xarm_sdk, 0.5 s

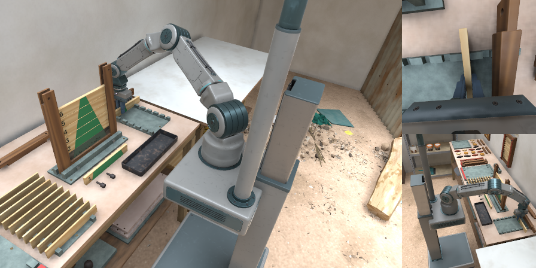R 658 -164 30, 0 0 -100, 100 -2 0, 11. Base. Camera -167 770 827, 30 -74 -60, -89 -45 10
arm.set_servo_cartesian([657.9, -164.0, 30.2, -179.9, 0.1, 89.0])
arm.set_gripper_position(86)
base.move(0.0, 0.0, 0.0)

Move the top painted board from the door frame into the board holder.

arm.set_servo_cartesian([657.8, -163.9, 30.2, -180.0, 0.0, 89.1])
arm.set_gripper_position(202)
base.move(-0.1, 0.0, 0.0)
